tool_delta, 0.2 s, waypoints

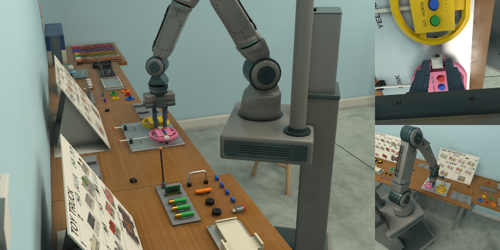R -119 626 1597, 0 100 -1, 96 0 27, 24. Base. Camera 674, -1 37 93, 100 3 0

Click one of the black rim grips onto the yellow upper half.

R493497487500500495500 B500500500
